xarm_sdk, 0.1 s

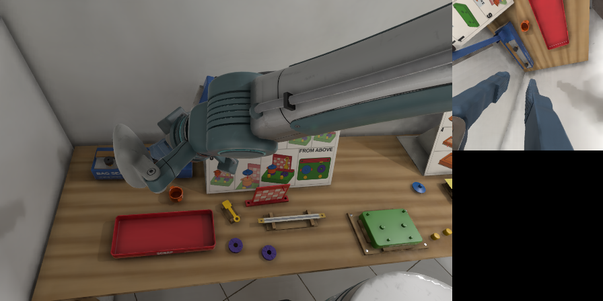R 566 158 362, 62 10 -78, -22 97 -5, 34. Base. Camera 279 293 752, 43 -46 -78, -65 -76 9
arm.set_servo_cartesian([565.5, 158.4, 361.9, -176.0, 38.9, -164.6])
arm.set_gripper_position(322)
base.move(0.0, 0.0, 0.0)

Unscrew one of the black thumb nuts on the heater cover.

arm.set_servo_cartesian([613.4, 144.3, 357.7, -175.9, 35.8, -164.1])
